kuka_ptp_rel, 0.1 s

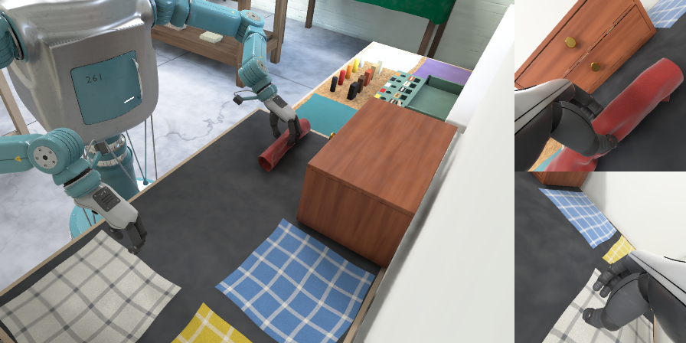R joints 76 48 -60 95 55 -68 30, 626 -251 77, 0 0 -100, 98 22 0, 30, tips 15 24 124, 21 69 125, 4 69 125. L joints 69 61 -70 111 26 -62 69, 594 303 32, 22 2 -98, -97 -13 -22, 23, tips 16 -26 125, 21 -64 125, 4 -63 126. Torso joints 215. Base. Camera 1104 -426 687, -48 57 -67, 73 68 6

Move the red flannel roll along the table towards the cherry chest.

R: GRIP(30.3)
L: PTP_REL {A1 0.39, A2 -0.12, A3 -0.01, A4 -0.27, A5 2.28, A6 -0.72, A7 -1.10}
L: GRIP(8.1)
